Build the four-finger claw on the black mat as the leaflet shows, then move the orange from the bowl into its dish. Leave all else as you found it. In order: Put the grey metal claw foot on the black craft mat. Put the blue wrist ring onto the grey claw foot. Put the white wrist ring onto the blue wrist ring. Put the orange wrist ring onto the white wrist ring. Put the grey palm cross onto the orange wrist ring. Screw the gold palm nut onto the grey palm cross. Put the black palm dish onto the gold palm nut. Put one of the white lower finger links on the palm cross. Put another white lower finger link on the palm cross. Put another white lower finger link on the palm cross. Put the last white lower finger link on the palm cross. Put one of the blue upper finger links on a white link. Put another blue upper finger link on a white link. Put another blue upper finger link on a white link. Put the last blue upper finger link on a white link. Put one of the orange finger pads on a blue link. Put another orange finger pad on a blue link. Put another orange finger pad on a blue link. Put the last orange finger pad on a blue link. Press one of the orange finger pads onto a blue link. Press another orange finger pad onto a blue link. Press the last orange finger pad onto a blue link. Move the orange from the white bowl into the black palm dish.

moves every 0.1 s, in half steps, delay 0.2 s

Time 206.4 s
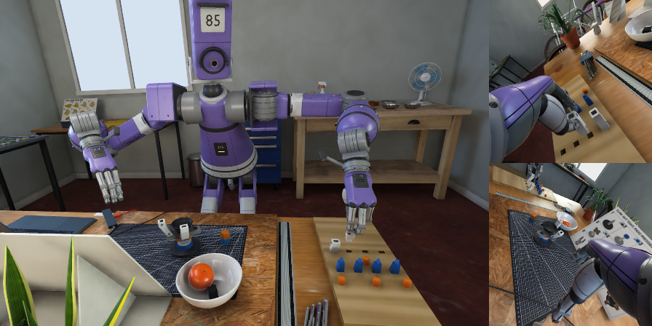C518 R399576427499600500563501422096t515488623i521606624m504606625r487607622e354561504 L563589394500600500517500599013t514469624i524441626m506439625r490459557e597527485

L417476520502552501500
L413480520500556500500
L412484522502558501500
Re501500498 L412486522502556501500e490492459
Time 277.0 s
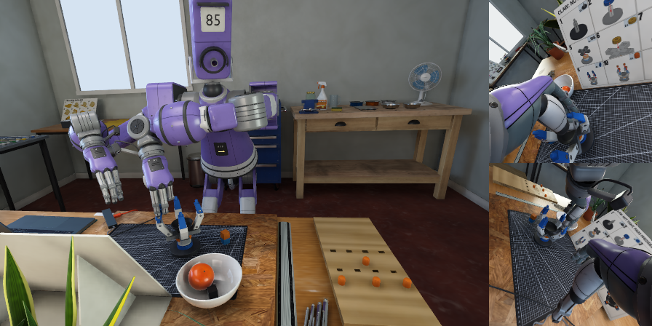C518 R399576427499600500563501422096t515488623i521606624m504606625r487607622e354561504 L440580404502600504452498587009t515467624i524443626m506444625r490456556e502521423

Lt503489497m500502499
Lt502491497i498509497
hold
hold
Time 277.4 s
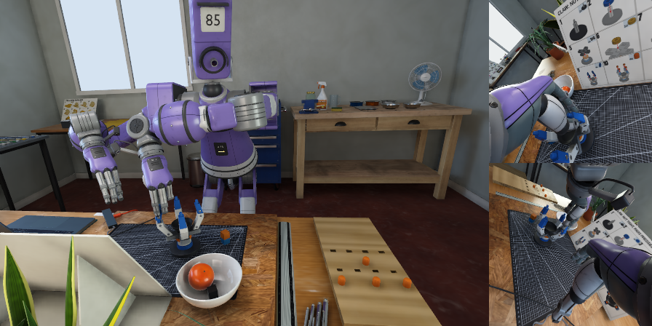C518 R398576427499600500563501422096t515488623i521606624m504606625r487607622e354561504 L440580404502600504452498587009t515467624i524443626m506443625r490456556e502521423

L500500500502500496500m500502500
L497498501503500495500
L496498500505500491500
L495496497506500489500
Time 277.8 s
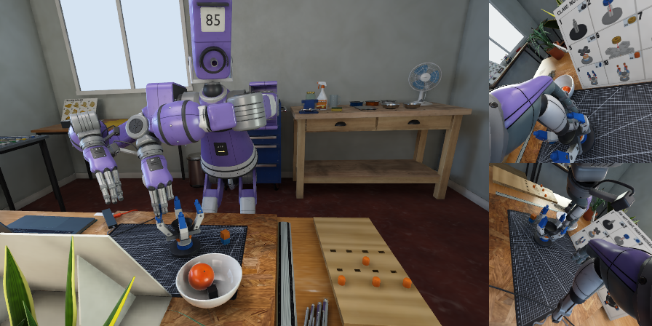C518 R399576427499600500563501422096t515488623i521606624m504606625r487607622e354561504 L440580404504600505452498587009t515468624i524443626m506443625r490456556e501521423

L495496497503500490500
L498498499502500492500
hold
hold
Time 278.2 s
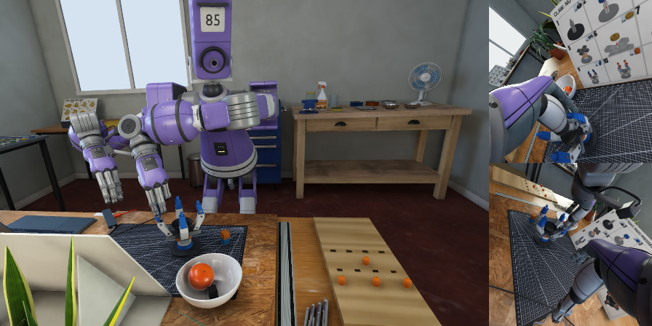C518 R398576427499600500563501422096t515488623i521606624m504606625r487607622e354561504 L440579403512599508451499587009t515468624i524443626m506443625r490456556e496521424

hold
L500498500
hold
L502498501
L504498502497502501500
hold
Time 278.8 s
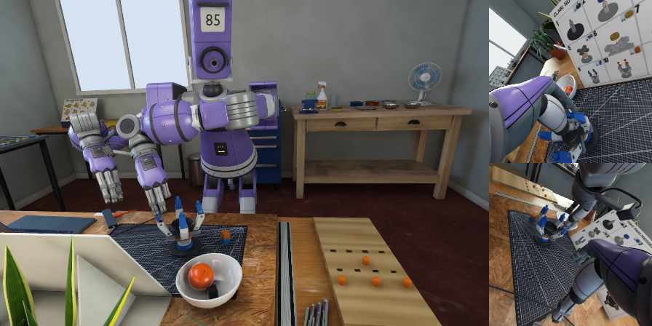C518 R398576427499600500563501422096t515488623i521606624m504606625r487607622e354561504 L440579404512599508451499587009t515468624i524443626m506443625r490456556e496520424

L502500501
hold
hold
Li499508498r500501500
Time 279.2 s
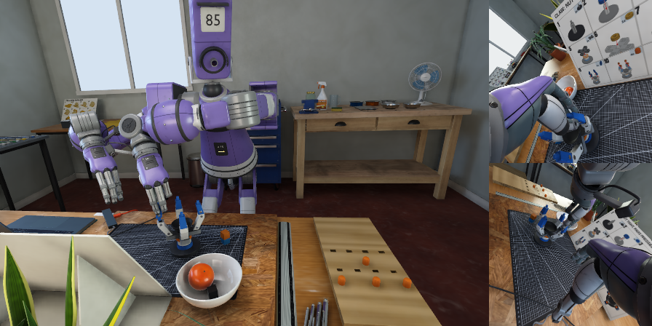C518 R398576427499600500563501422096t515488623i521606624m504606625r487607622e354561504 L440578404512599506452500588009t515468624i524443626m506443625r490456556e497520424

L502502501
L502504501498500499500
L502508501
L499512502
L499514502498500499500
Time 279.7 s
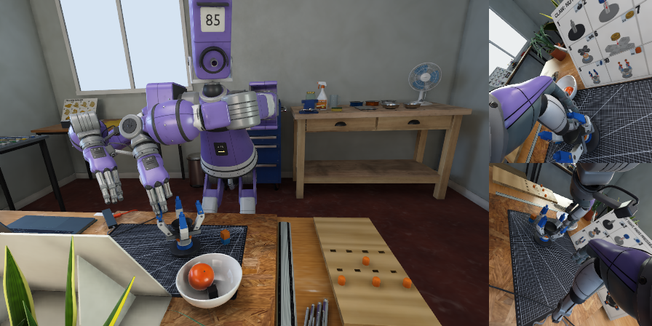C518 R398576427499600500563501422096t515488623i521606624m504606625r487607622e354561504 L441579404512599506452500588009t515467624i525443627m506443626r490457556e497520424

L500512500
L502514501t503490498i497509496m500504498
Li497510496m500505498
Lt503489497i497511496r500499500
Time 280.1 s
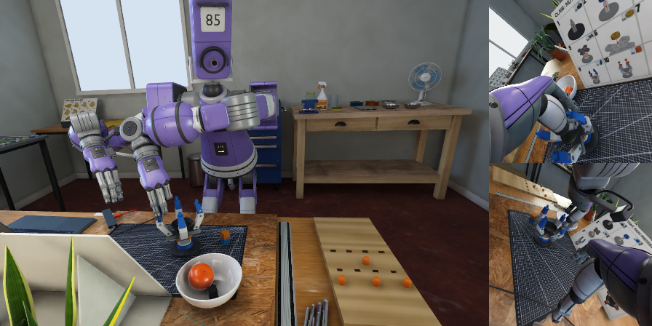C518 R399576427499600500563501422096t515488623i521606624m504606625r487607622e354561504 L440580404512599505452502588008t515466623i525443627m506443626r490457556e497522424

Lt502491497i498508497m500501499
hold
Lt502493498i498506498
Lt501498500i499502500m500501500
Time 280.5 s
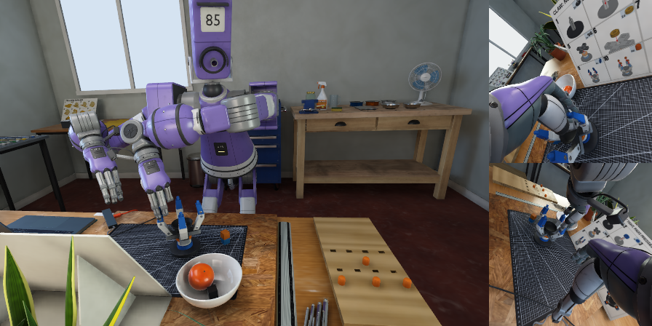C518 R398576427499600500563501422096t515488623i521606624m504606625r487607622e354561504 L441582404512599505452502588008t515467624i525444626m507444625r490457556e497522424

Lt500501500i500499500m500500501
Lt500501500m500499500
Lt500502500i500498500m500498500
Lt500502500i500498500m500497500
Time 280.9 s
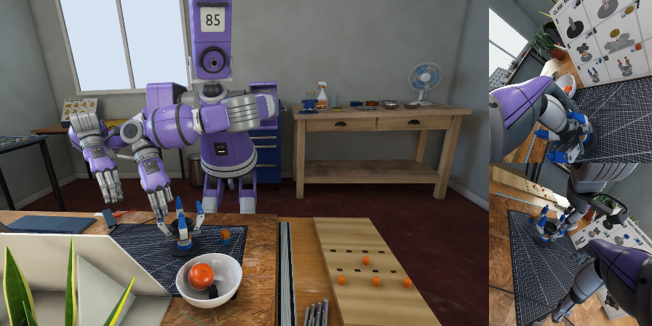C518 R398576427499600500563501422096t515488623i521606624m504606625r487607622e354561504 L441582404512599505452502588011t515469624i524442627m507444626r490456556e497522424

Lt500505500i500493499m500493500r500501501
Lt500507500i500490499m500490500r500502505
Lt500504500i499492499m500492500r500501505
Lt500501500r500501505
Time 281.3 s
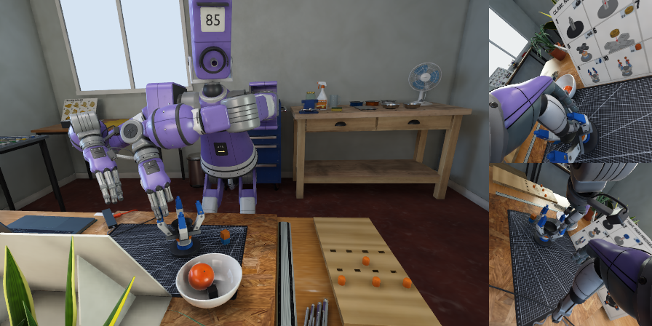C518 R398576427499600500563501422096t515488623i521606624m504606625r487607622e354561504 L441582404512599505452502588019t515472624i524438626m507438625r490457557e497522424

Lr500501505
hold
Lt500499500r500501503
Li500501500
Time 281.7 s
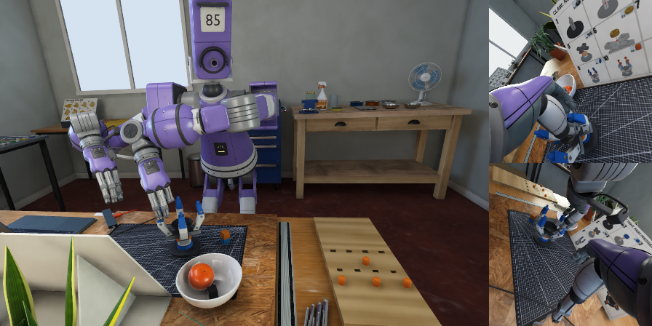C518 R398576427499600500563501422096t515488623i521606624m504606625r487607622e354561504 L441582404512599505452502588028t515475624i523432625m507432625r490459564e497522424

hold
L500498500r500500501
L500492500
L503480499
L511470497
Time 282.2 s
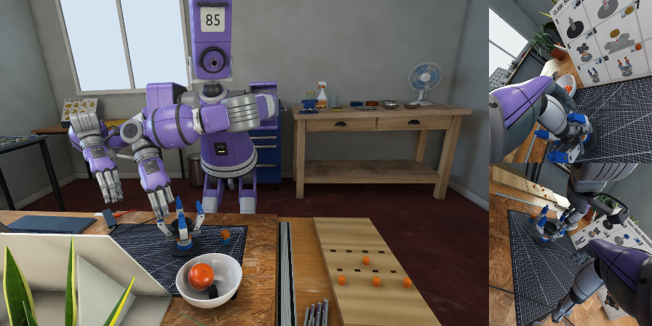C518 R398576427499600500563501422096t515488623i521606624m504606625r487607622e354561504 L441581404512599505452502588027t515474624i523433625m507432625r490460566e497522424

L527462492499502502500e530464495
Re500502500 L546460486e547442495
L568468482e564434499
L585478476501502503500e586448500
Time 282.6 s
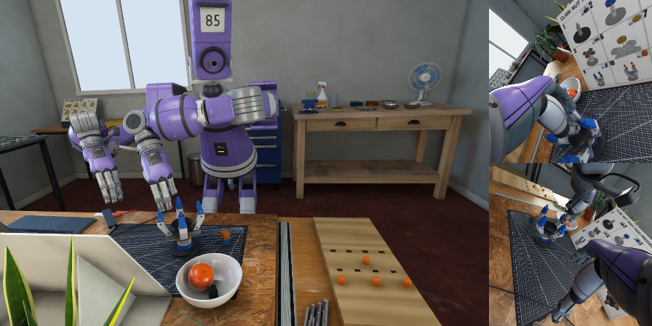C518 R398576427500600500563500422096t515488623i521606624m504606625r487607622e354562504 L446573402512599504453502588027t515474624i523433625m507432625r490460566e503514423

L596490471500502504500e600478498
L598502472e603496502
L601510471499502502500e602500508
L598518472499502502500e597510512
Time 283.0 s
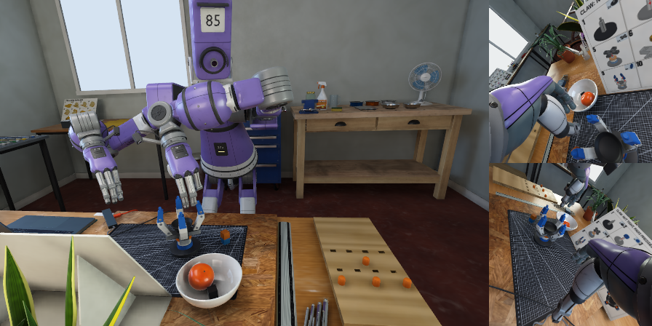C518 R399576427500600500563500422096t515488623i521606624m504606625r487607622e354562504 L466571396509600504454501589027t515474624i523433625m507432625r490460566e524507423

L599524470498502504500e598510520
L598528472
L596528471499502502500
L596532471498502504500
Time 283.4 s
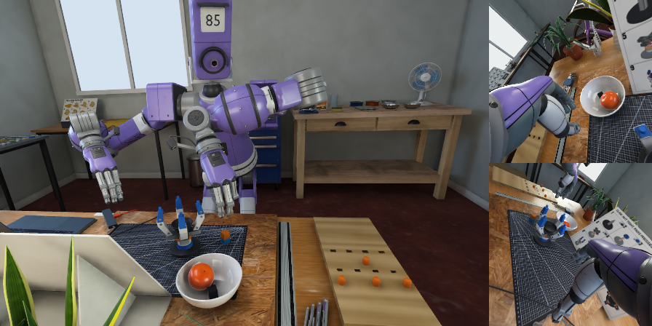C518 R399576427500600500563500422096t515488623i521606624m504606625r487607622e354562504 L488576389507600503455501590027t515474624i523433625m507432625r490460566e545509427

L596532471
L595534473499500502500
L598536472498502504500
L597536474
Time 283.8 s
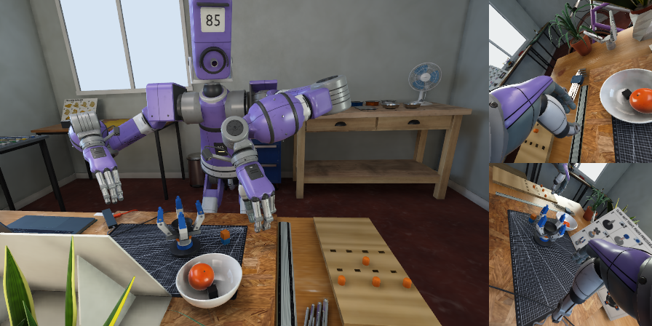C518 R398576427500600500563500422096t515488623i521606624m504606625r487607622e354562504 L509583383505600502456500590027t515474624i523433625m507432625r490460566e563515434

L595538473498502504500e550520542
L591538473
L593540474498500504500
L593542474498502504500
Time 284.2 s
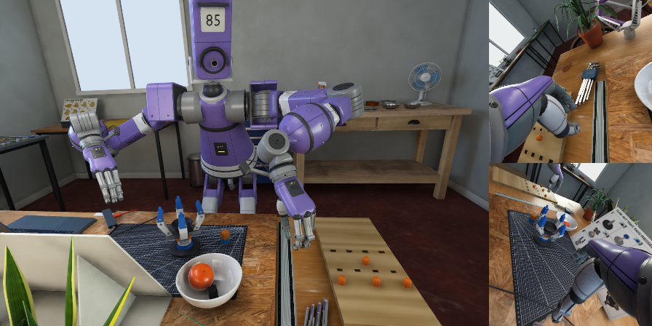C518 R398576427499600500563500422096t515488623i521606624m504606625r487607622e354561504 L529591376502600501458500591027t515474624i523433625m507432625r490460566e575520444

L585538476
L569530480e517510520
L550524486497500501500e510504512
L530514491
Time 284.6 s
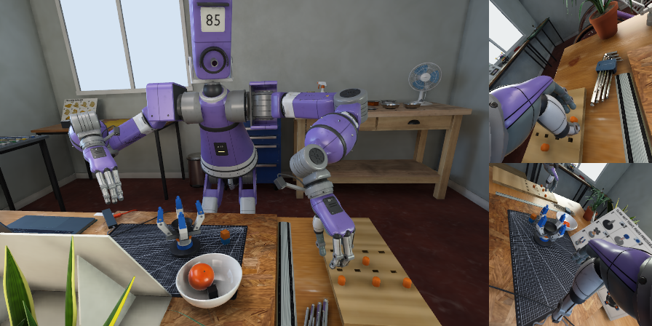C518 R399576427499600500563500422096t515488623i521606624m504606625r487607622e354562503 L548600371501600501459499591027t515474624i523433625m507432625r490460566e581525450

L515506497
L503502499
hold
hold
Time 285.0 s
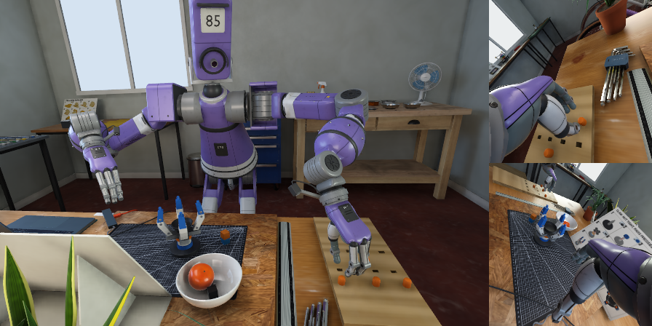C518 R399576427499600500563500422096t515488623i521606624m504606625r487607622e354562503 L552601370500600500459500591027t515474624i523433625m507432625r490460566e582525451

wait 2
L498504499
L498512499
L498522499
L499528502
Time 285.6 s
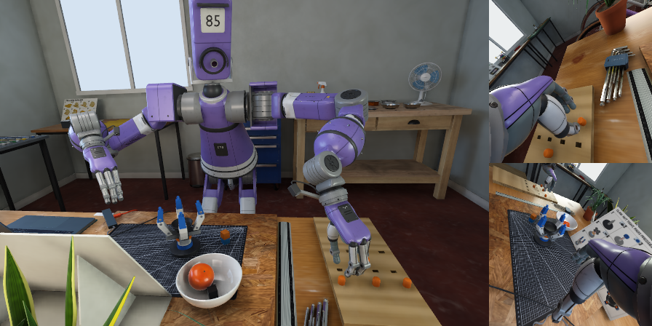C518 R398576427499600500563501422096t515488623i521606624m504606625r487607622e354562503 L551602370500600500459500591027t515474624i523433625m507432625r490460566e581526450

L499530502
L500526500
L500520500
L500512500
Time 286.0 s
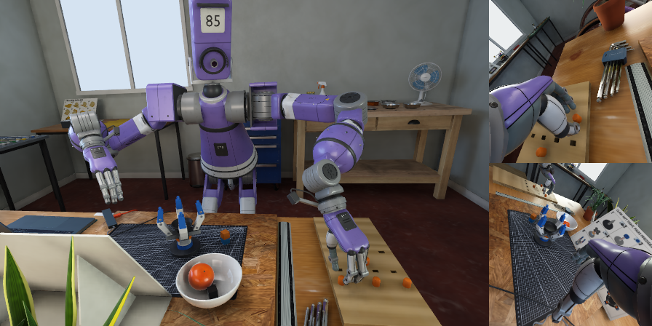C518 R398576427499600500563501422096t515488623i521606624m504606625r487607622e354562503 L551608370500600500459500591027t515474624i523433625m507432625r490460566e580528449

hold
hold
hold
Lt500495500i500505500m500505500
